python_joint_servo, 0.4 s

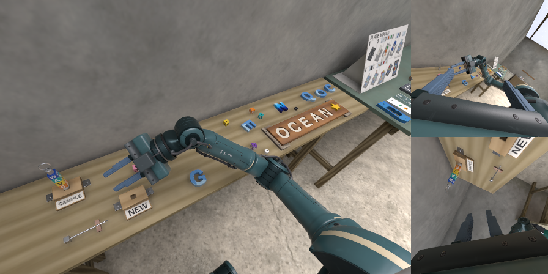R joints 57 24 -41 102 -96 64 120, 498 35 193, 19 88 -43, -81 -11 -58, 30. L joints 21 53 23 130 -60 66 5, 352 203 339, 37 -93 -7, -85 -37 38, 110. Torso joints 289. Base. Camera 218 28 632, 46 -44 -77, -61 -79 9
right.servo_j([0.992, 0.424, -0.719, 1.777, -1.671, 1.121, 2.086])
right.gripper.move(0.030)
left.servo_j([0.371, 0.924, 0.397, 2.271, -1.039, 1.144, 0.084])
left.gripper.move(0.110)
torso.move(0.289)
base.move(0.000, 0.000, 0.000)

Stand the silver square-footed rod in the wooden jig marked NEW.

right.servo_j([1.095, 0.235, -0.858, 1.568, -1.730, 1.207, 2.343])
